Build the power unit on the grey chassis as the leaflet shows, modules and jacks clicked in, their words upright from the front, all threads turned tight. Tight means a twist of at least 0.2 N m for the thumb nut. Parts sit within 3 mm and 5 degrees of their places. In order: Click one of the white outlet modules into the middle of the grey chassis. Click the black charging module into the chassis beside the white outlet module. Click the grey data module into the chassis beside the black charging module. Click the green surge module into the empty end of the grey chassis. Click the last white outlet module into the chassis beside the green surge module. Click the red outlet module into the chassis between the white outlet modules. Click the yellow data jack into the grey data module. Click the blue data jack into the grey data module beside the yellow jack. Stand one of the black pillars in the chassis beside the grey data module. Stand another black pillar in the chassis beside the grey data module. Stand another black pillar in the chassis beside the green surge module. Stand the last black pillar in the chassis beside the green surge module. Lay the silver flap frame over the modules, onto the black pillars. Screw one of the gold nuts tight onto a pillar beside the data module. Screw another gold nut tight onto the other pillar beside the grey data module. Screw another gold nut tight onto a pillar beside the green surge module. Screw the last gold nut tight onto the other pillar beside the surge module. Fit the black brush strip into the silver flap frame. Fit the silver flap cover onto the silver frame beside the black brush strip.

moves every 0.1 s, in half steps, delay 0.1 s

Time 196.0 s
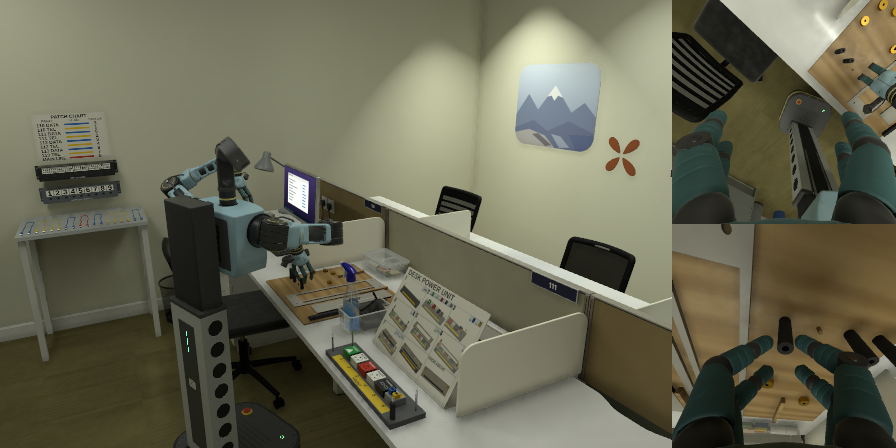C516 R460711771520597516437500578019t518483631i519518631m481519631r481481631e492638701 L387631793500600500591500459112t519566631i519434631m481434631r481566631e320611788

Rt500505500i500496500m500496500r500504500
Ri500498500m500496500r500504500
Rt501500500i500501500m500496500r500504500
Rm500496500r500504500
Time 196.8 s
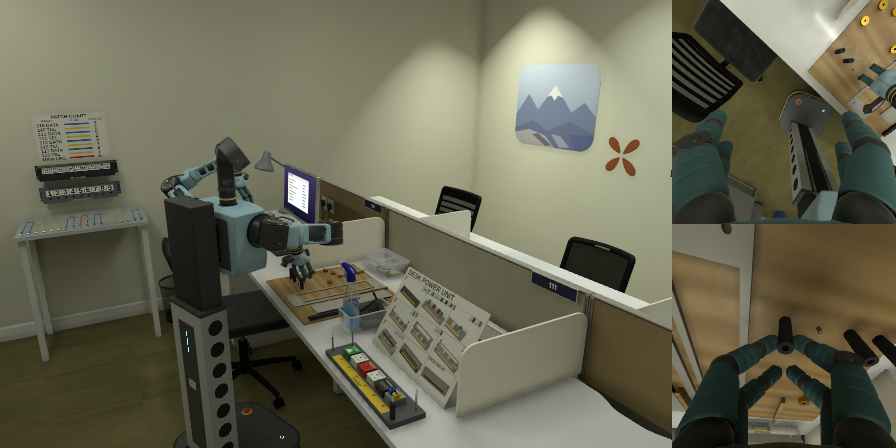C516 R460711771520597516437500578010t519489631i519515631m481508629r481492629e492638701 L387631793500600500591500459112t519566631i519434631m481434631r481566631e320611788

hold
Ri500478490
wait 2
R501476497
R501452497
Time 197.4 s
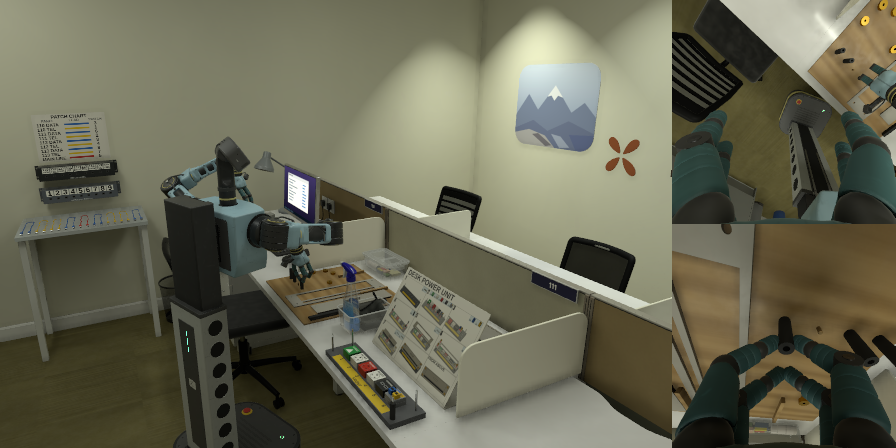C516 R460711771520597516437500578009t519490630i519515631m481506628r481494628e492638701 L387631793500600500591500459112t519566631i519434631m481434631r481566631e320611788

R502416495500504500500
R506388489500508500500
R526366473500514500500e533432479
R547356454500520500500
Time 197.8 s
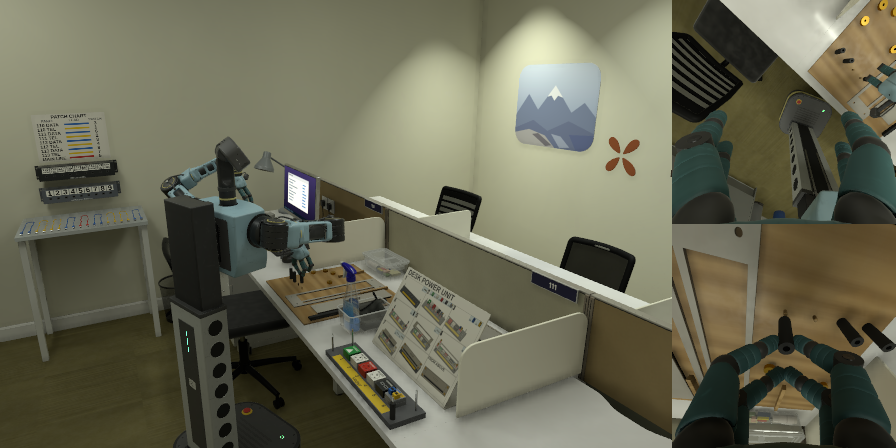C516 R461701770520597516439500579009t519490630i519515631m481506628r481494628e494633701 L387631793500600500591500459112t519566631i519434631m481434631r481566631e320611788

R571362429500522500500
R591376409498524501500
R607396394498526501500
R617410386497526499500
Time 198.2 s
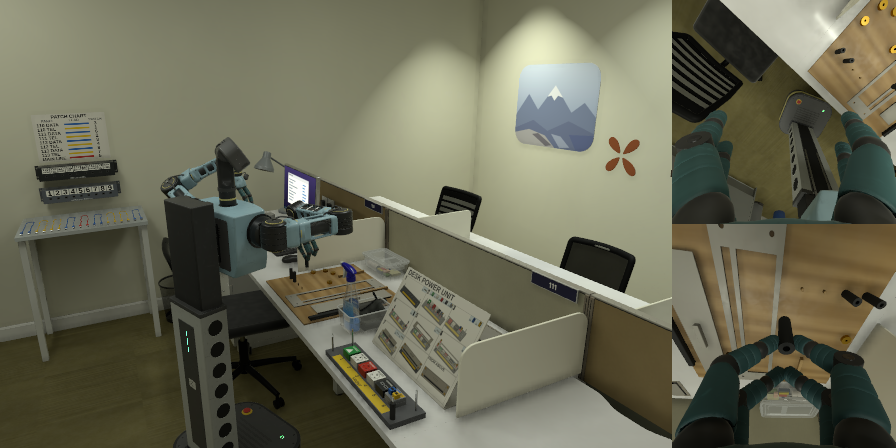C516 R469680762522596515447499585009t519490630i519515631m481506628r481494628e503623692 L387631793500600500591500459112t519566631i519434631m481434631r481566631e320612788

R619420381497526499500
R621424380497526499500e545472362
R620426378497526499500e533472358
R622426378497526499500e520474359
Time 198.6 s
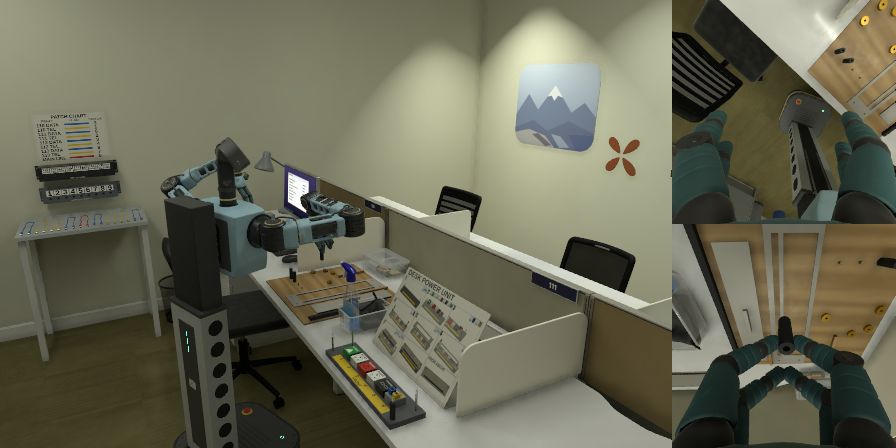C516 R487667745523597512459499591009t519490630i519515631m481506628r481494628e512618672 L387631793500600500591500459112t519566631i519434631m481434631r481566631e320612788

R621430374498526501500e509484357
R621436369498526501500e498492357
R617448365498526501500
R615458359497526499500
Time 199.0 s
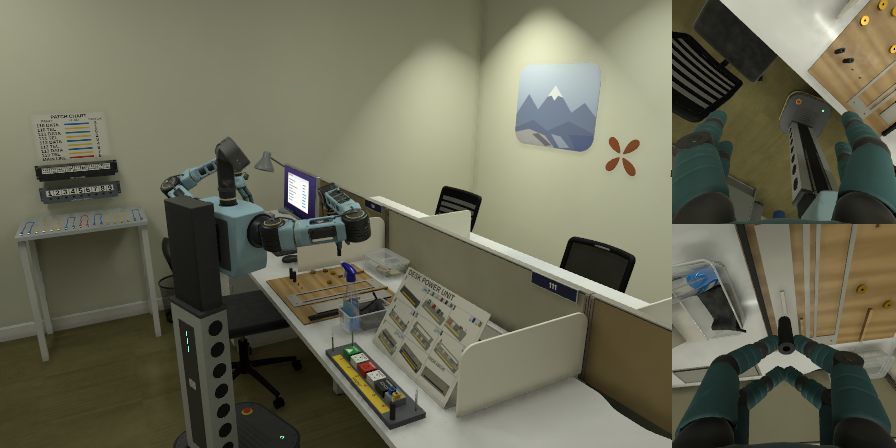C516 R506656726524597509471499596009t519490630i519515631m481506628r481494628e515615649 L387631792500600500591500459112t519566631i519434631m481434631r481566631e320612788

R609474350497526499500t500512495i500477489
R603486344497526499500
R593500337497526499500
R583510333497528499500
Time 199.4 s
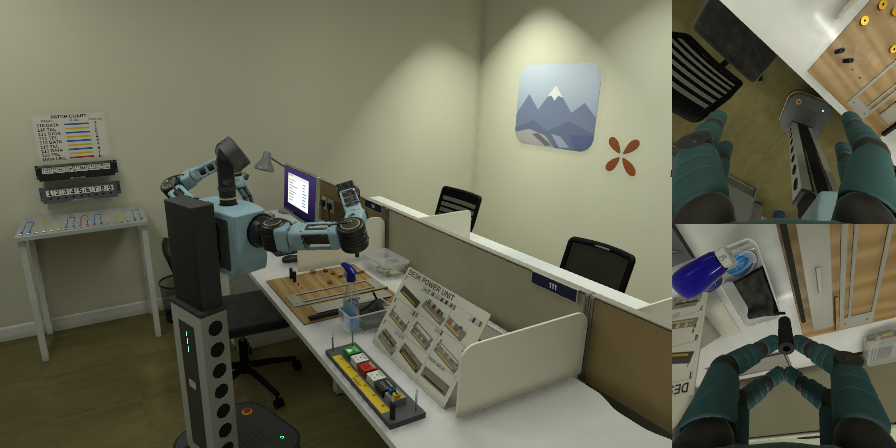C516 R523650704525597505484499599009t519489630i519515631m481506628r481494628e510617627 L387631792500600500591500459112t519566631i519434631m481434631r481566631e320611788

R568518328497526499500
R556526324497526499500
R545532322497526499500e400530393 Le500498500
R538538320497526499500
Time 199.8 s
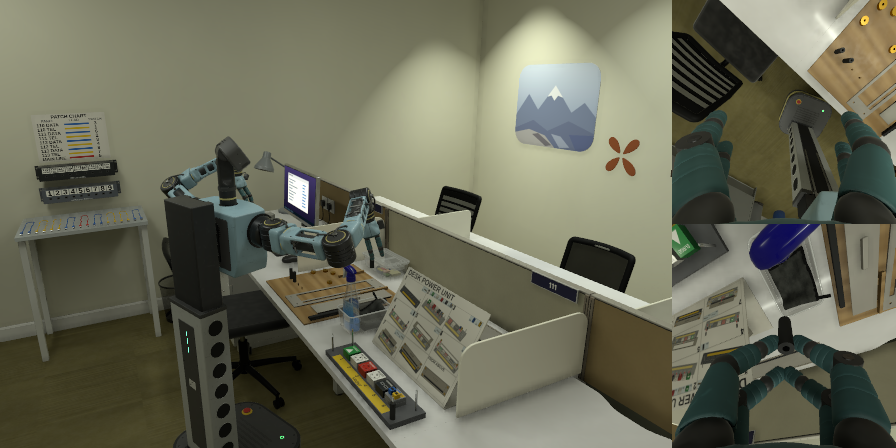C516 R535653678525597502498499600009t519489630i519514631m481506628r481494628e498621607 L387631792500600500591500459112t519566631i519434631m481434631r481566631e320611788

R531542319498526501500
R529544319498526501500
R527544320498526501500
R527542320497526499500e403518454
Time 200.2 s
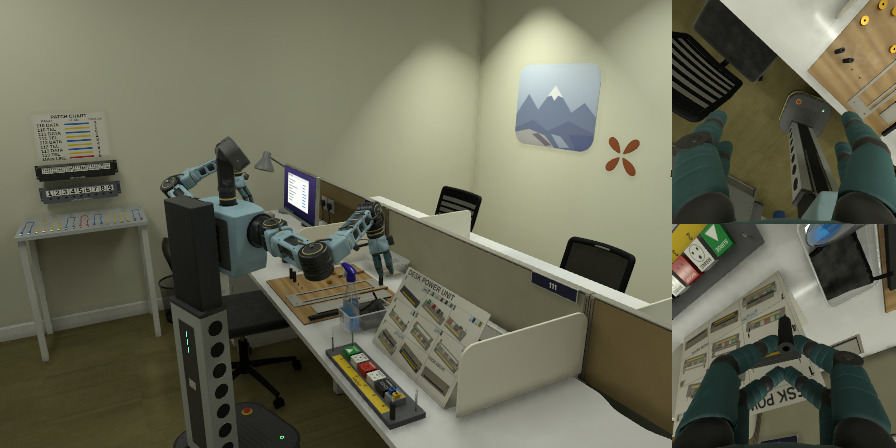C516 R540659651525597498511499599009t519489630i519514631m481506628r481494628e481625593 L387631792500600500591500459112t519566631i519434631m481434631r481566631e320611788

R526542318497526499500e413516465
R526544318497526499500e429518476
R528544318497526499500
R528544318498526501500
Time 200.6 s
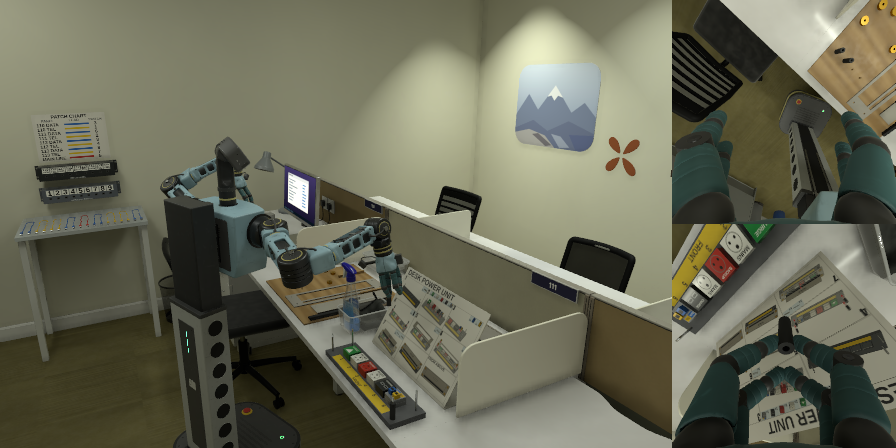C516 R545665623525597495524499597009t519489630i519514631m481506628r481494628e467628587 L387631792500600501591500459112t519566631i519434631m481434631r481566631e320611788

R526544318498526501500
R526544318497528499500e483506496
R526544318497526499500e500506500
R526544318497526499500e517506504
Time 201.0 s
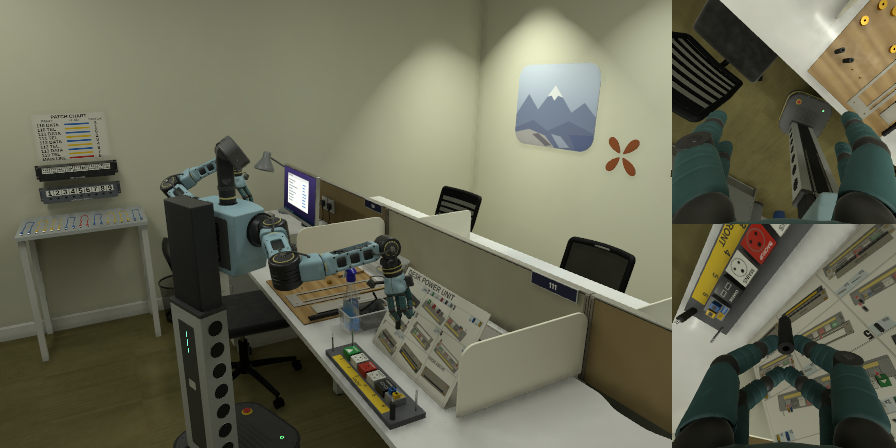C516 R549672596523597492537499593009t519489630i519514631m481506628r481494628e462628586 L387631792500600501591500459112t519566631i519434631m481434631r481566631e320611788

R526540323497526499500e531504509
R525540332497524497500
R521538350497522497500
R519536372497518497500
